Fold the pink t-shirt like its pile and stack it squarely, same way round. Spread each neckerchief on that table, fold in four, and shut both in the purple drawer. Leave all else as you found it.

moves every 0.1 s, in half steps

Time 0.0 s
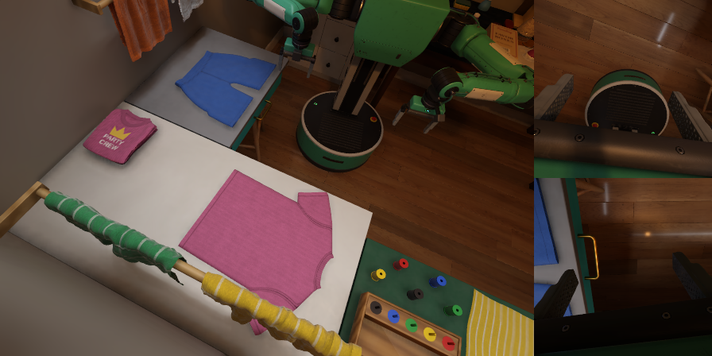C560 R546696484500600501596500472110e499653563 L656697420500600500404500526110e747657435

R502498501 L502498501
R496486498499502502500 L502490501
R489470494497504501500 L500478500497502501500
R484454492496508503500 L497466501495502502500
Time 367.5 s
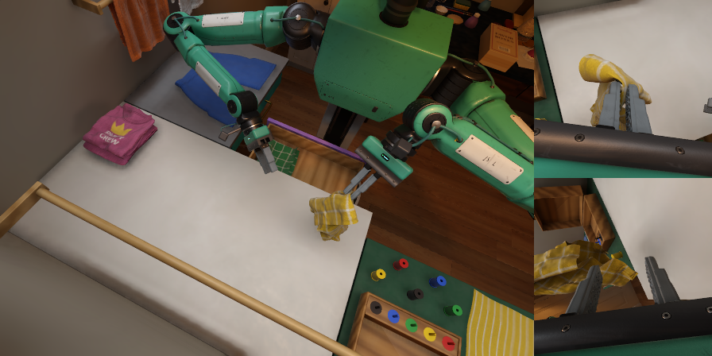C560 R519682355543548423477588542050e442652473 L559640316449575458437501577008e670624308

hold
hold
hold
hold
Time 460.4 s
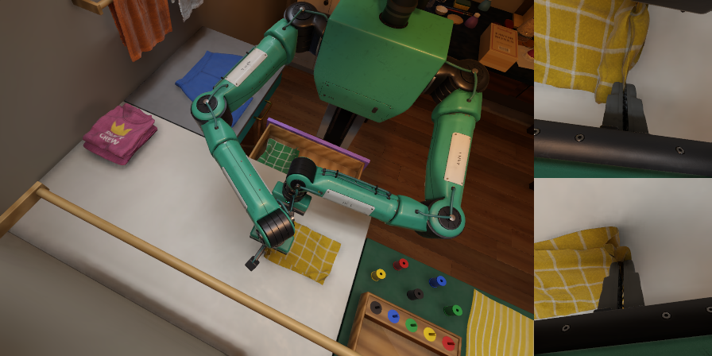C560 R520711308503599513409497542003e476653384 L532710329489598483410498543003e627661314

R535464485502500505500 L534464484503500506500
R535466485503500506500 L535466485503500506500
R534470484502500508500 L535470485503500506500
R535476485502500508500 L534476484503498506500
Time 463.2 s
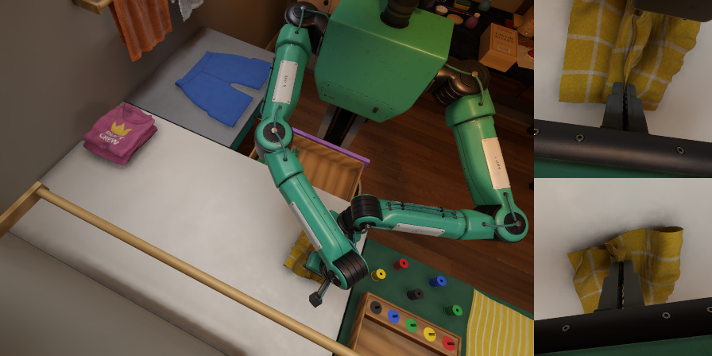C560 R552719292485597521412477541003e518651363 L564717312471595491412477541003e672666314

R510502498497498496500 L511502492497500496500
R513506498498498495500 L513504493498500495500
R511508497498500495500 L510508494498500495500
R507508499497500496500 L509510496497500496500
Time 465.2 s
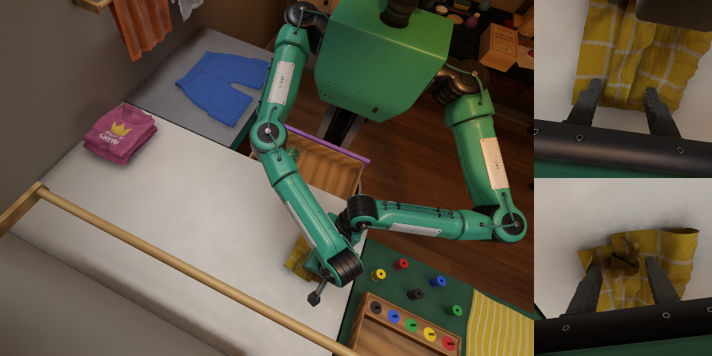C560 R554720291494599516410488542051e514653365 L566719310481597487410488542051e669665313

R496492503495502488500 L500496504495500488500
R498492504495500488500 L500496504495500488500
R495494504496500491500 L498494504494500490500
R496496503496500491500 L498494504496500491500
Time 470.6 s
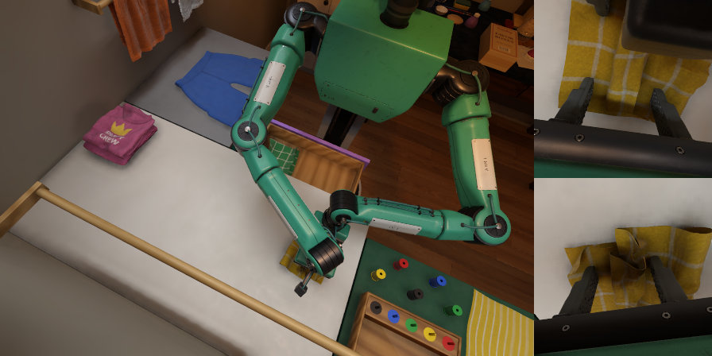C560 R552725295506599510409501542052e503659370 L562723312493598481410502543061e658666312

R492488502495502488500 L492490507496500491490
R498488499495500488500 L503490504494500490490
R506490494495500488500 L512490499493500487500
R513490489494500486500 L519490494494500486500
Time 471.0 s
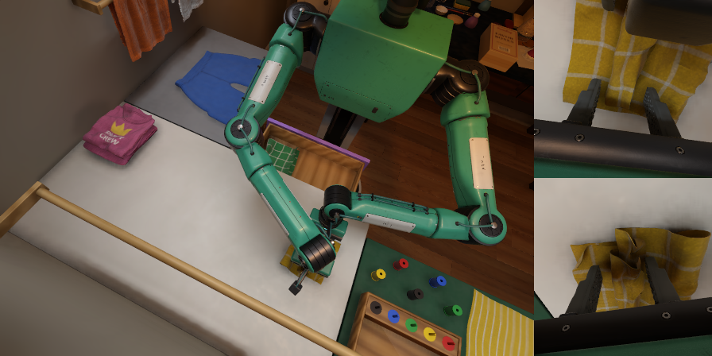C560 R552723294515599507410511543051e499660372 L563721312502597477410512542050e654664311

R518492487492500485500 L525492491494500486500
R520492488493500487500 L530494491493500487500
R520492488493500487500 L528494490493500487500
R523494487495500488500 L526494489493500487500
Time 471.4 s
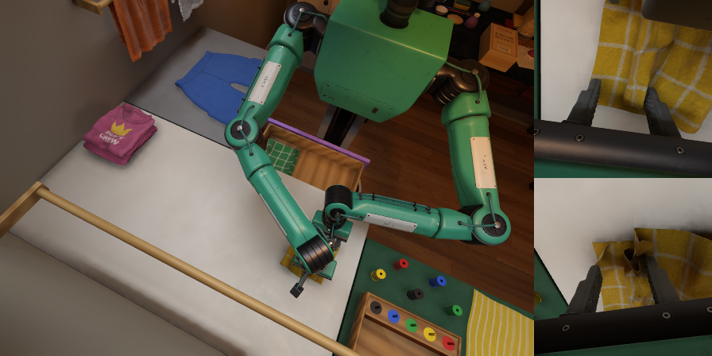C560 R556721291524597502412521542051e499661372 L569720310510596473412521542050e654662310

R523496487495500488500 L525494491495500488500
R524496488494500490500 L527496492496500491500e506486497
R524496490496500491500 L528496490496500491500
R523496492495500493500 L525496491496500491500
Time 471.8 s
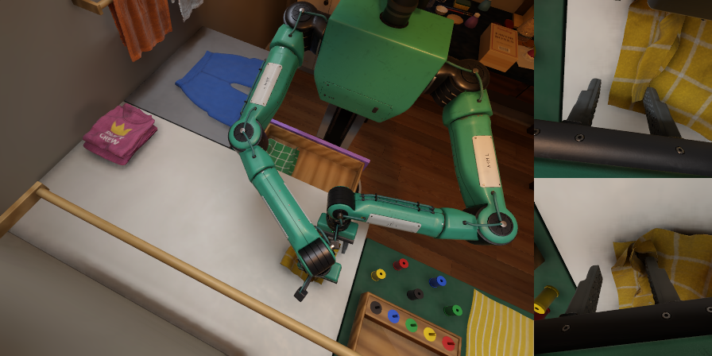C560 R561721288532595499414529541051e501663372 L574719307517594470414529541050e656659310

R523496492495500493500 L524498490495500493500
R523496492497500494500 L524496490497500494500
R524498493497500494500 L523496492497500494500
R525498491498500495500 L523498492
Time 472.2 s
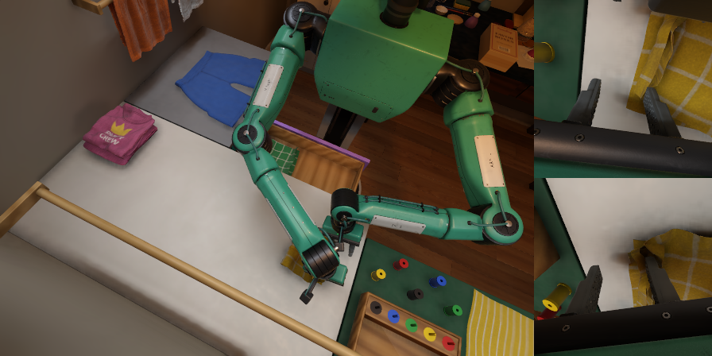C560 R567721286537593496415535540051e504664371 L580719305523592467415535540050e658658310

R523498492497500496500 L523498492499500497500
R519496494 L520498492499500497500
R513496498 L514498496
R505492498500500500500 L507494499
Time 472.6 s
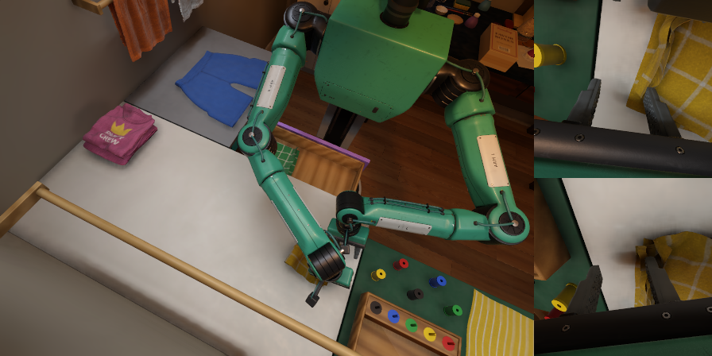C560 R571720284538592496416536540051e508664370 L584719303524591467416536540050e662657310

R502486501502500501500 L501486503502500501500
R500478504503500504500 L500478504503500504500
R498472504502500505500 L500472504502500505500
R498466504502500508500 L500466504502500508500
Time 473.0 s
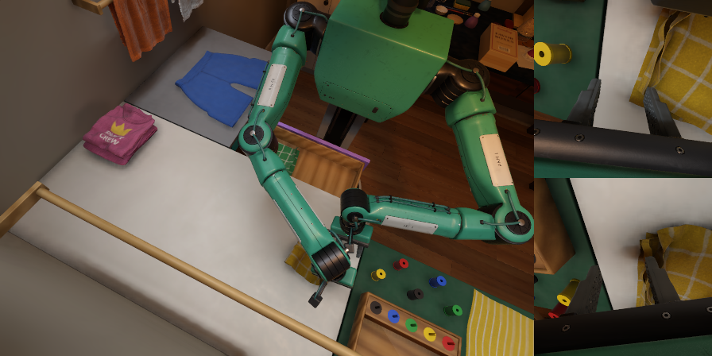C560 R570716284535594497415533540051e508661368 L584714303521593468415533541050e664656309

R498466504504500509500 L499468506504500509500
R500478504 L500478504
L499492502
hold
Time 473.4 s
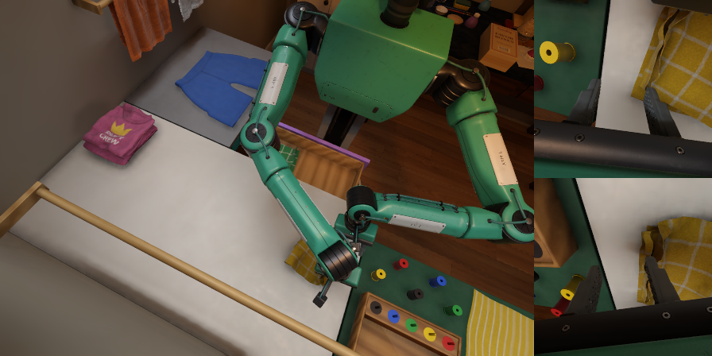C560 R571712284532595499414529541051e509658367 L584711304517594470414529541050e666654309

hold
R481498510502500505480 L484498509502498505480e492498498
R463498519505500512500 L467498514505498512500
R451498524506500514500 L457498518507500513500
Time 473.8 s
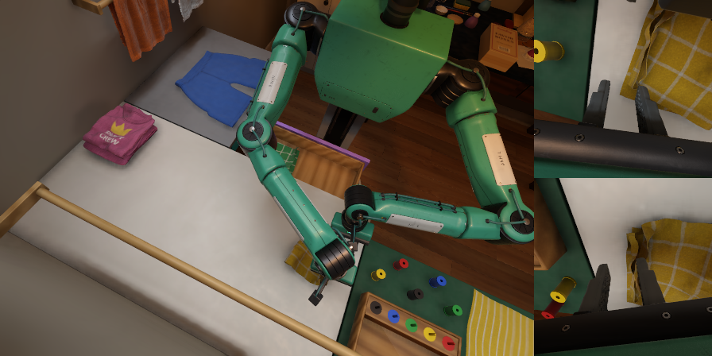C560 R567712286528596501413525541031e507657368 L581711305514595472412525541030e665654309

R449498523506500514500 L456500519506500514500
R452500522506498514500 L458502519506500514500
R457500520506498514500 L462504516507498513500
R466502516505500512500 L471504512505498512500
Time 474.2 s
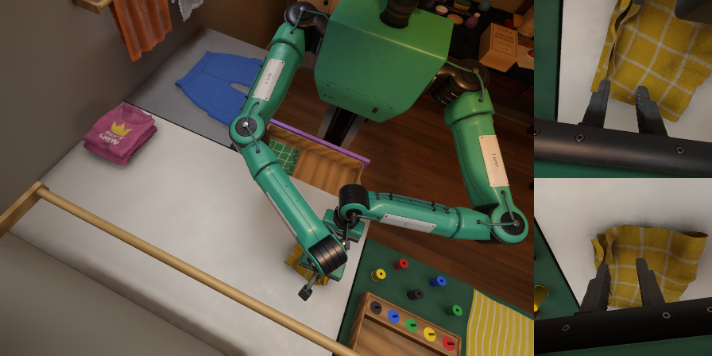C560 R556713290517598505410514542031e502654369 L572712308504597476410514541030e661658310

R476504512506500510500 L477508508503500511500
R484512509504500509500 L486514506504500509500
R489522508503500506500 L490522506503500506500
R492530507502500505500 L493528505502500505500
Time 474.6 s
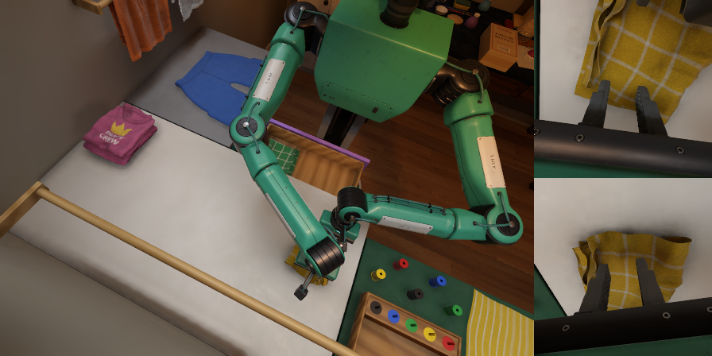C560 R552717292510599509410506542031e502654369 L568716309497598479409506541030e661661311

R493534505502500505500 L494530503502500505500
R495534504 L496530503e501508503
R498530504 L499528502e496508503
R499516502 L499514502
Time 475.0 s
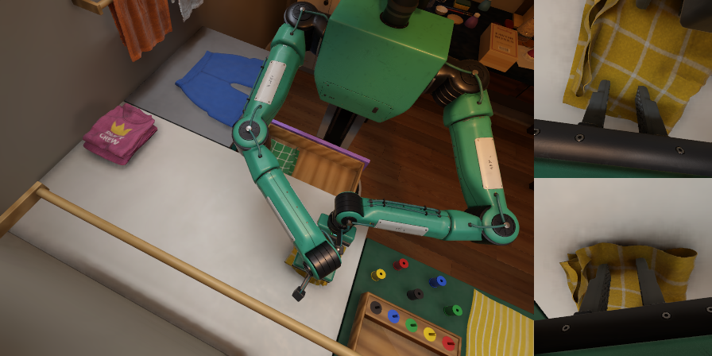C560 R551724292508599509409504542031e504657369 L567723309496598480409504541030e661663311

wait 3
L499498502
hold
R498500504 L499500502
hold
R501500503 L499500502
